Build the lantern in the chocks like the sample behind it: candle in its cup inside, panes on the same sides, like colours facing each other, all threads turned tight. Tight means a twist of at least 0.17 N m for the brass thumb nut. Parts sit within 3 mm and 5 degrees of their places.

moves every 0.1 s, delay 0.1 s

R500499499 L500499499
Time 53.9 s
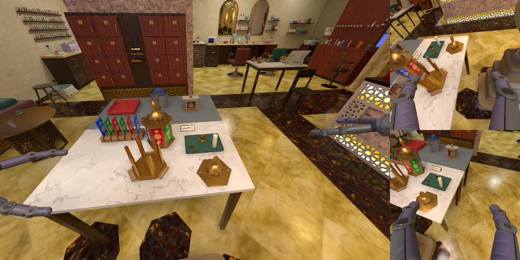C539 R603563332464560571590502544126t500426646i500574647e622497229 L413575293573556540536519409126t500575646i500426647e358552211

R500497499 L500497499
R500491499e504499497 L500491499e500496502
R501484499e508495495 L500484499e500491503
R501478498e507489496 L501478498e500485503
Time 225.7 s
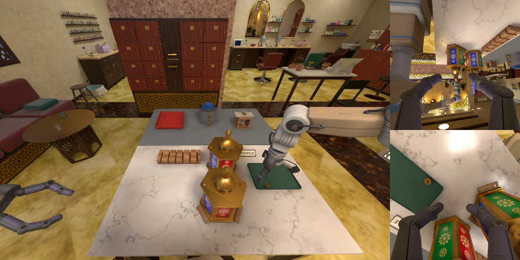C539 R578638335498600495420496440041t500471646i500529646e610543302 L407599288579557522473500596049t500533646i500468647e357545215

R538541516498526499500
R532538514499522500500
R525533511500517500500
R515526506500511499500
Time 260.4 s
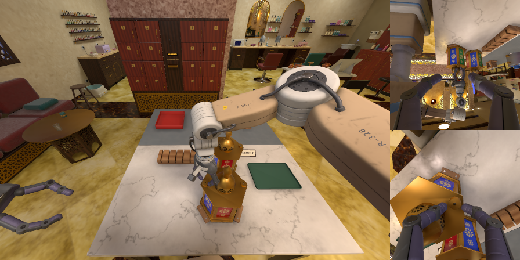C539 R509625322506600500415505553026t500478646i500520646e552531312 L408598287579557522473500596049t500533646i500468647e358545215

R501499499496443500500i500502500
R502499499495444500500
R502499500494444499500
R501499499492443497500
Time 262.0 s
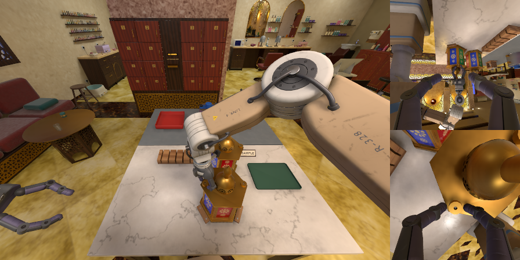C539 R509630322511599505564497423029t500477646i500523646e544525308 L408599288579557522473500596049t500533646i500468647e358545215

R503499498t500504500i500496500
hold
Rt500504500i500496500
Rt500499500i500496500
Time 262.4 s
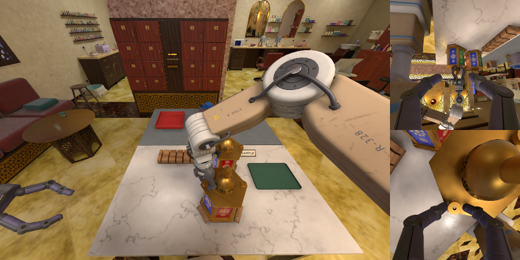C539 R509630321511599505564497423025t500479646i500521646e544525308 L408599288579557522473500596049t500533646i500468647e358545215

Ri500496500
R502499498500502500500t500506498i500493498
R501499499501509499500t500516494i500480491
R501499499502518498500t500525489i500469483
R500499499504531496500t500525488i500466481e491517501
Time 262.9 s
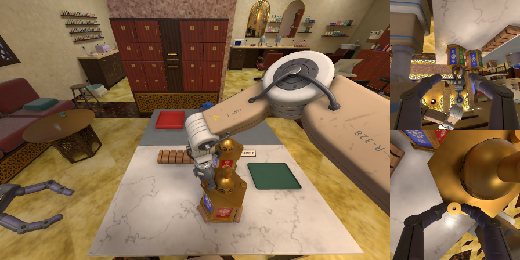C539 R510630321512599505559497419020t500481646i500517646e544525308 L408599288579557522473500596049t500533646i500468647e358545215

R500498499505543494500t500525488
R501498499504550496500t500524489
R501498500503552500500e500511502
R502498500504552504500
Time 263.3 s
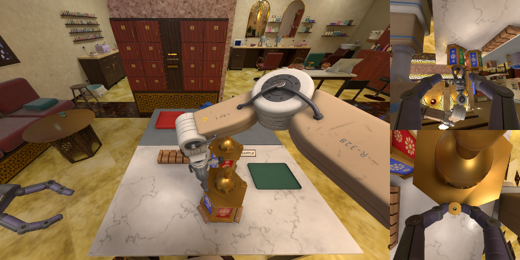C539 R510630321520598501503500400017t500483645i500516645e540532308 L408599288579557522473500596049t500533646i500468647e358545215

R503498499506553506500e522507509
R503498499508552507500
R503498499509553506500e521501506
R502498499507553503500
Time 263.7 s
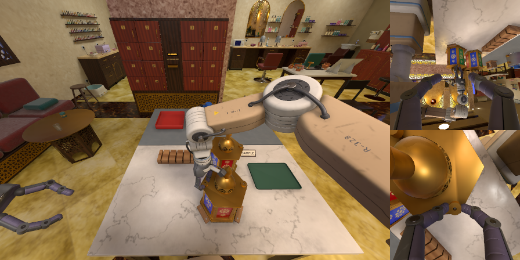C539 R510630321510599496431504428017t500483645i500516645e549536312 L408598287579557522473500596049t500533646i500468647e358545215

R502498499506552501500e502497500
R502498499505553500500
R502498499503553500500e499500500
R502499499503553500500e497497499
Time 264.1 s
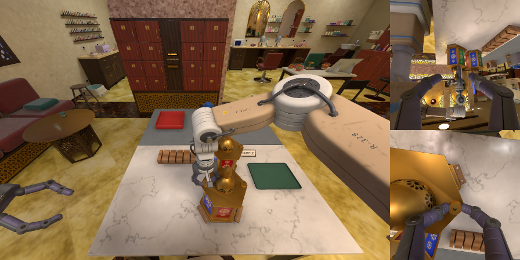C539 R509630321505600500400505501017t500483645i500516645e553536313 L408598288579557522473500596049t500533646i500468647e358545215

R502499499503552500500e497497499
R503498499503553500500
R503498499503552499500
R503499499502545499500
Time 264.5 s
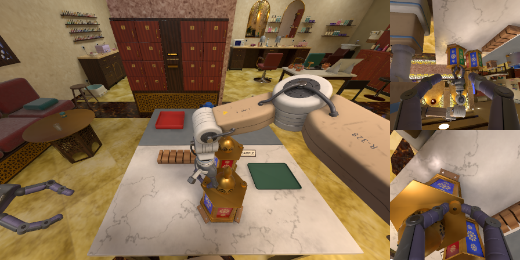C539 R509630321505600500431503572017t500483645i500517645e554536313 L408599288579557522473500596049t500533646i500468647e358545215

R502498499502533500500e498504500
R502498498501519500500
R503499498500506500500
hold
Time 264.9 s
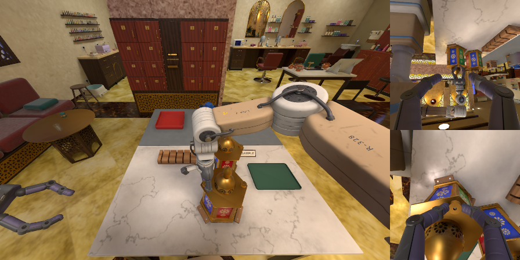C539 R509630321505600500476501597017t500483645i500517645e554539313 L408599287579557522473500596049t500533646i500468647e358545215

hold
R502498499500498500500t500512495i500481492
R502498500500495500500t500499500i500499500
R502496500499486500500t500498500i500502500
